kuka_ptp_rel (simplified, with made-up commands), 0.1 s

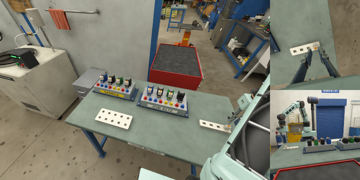R joints 16 33 -23 97 15 53 -44, 460 -276 97, 0 0 -100, 0 -100 0, 27. Torso joints 399. Base. Head 17 44. Camera -1 159 639, 69 21 -69, 29 -96 0

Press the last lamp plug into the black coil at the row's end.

PTP_REL {A1 0.03, A2 0.27, A3 0.08, A4 -0.02, A5 0.08, A6 -0.23, A7 -0.01}
